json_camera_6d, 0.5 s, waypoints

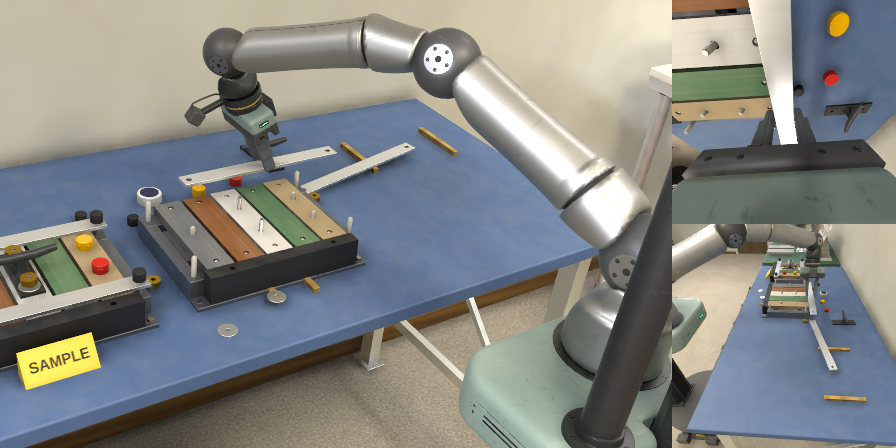R -129 -115 1530, 20 71 68, -57 -48 67, 27. Base. Camera 1592, 11 -85 -52
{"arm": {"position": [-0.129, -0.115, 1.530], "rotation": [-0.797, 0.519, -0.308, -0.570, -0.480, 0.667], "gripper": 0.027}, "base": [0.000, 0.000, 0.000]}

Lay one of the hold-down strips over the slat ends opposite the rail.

{"arm": {"position": [-0.182, -0.085, 1.476], "rotation": [-0.811, 0.508, -0.290, -0.549, -0.487, 0.680], "gripper": 0.015}, "base": [0.000, 0.000, 0.000]}
